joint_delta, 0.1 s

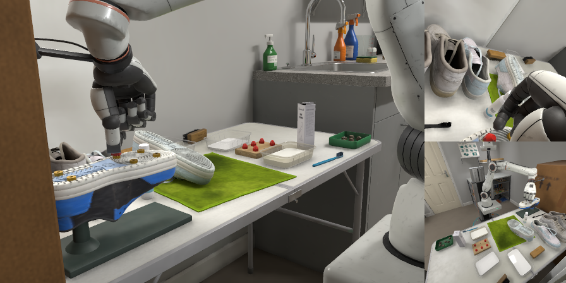R joints -47 18 88 -68 95 72, 551 321 863, 1 -4 -100, 72 -70 3, 9, tips 23 44 155, 25 87 157, 9 63 93, -14 61 82, -32 60 74. Torso joints 282. Base. Camera -112 767 1072, 66 -71 -24, -74 -67 -3

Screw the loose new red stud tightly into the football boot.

R521414610569281418501t500500500i500502500m499500508r500497507l502497507 B500500500
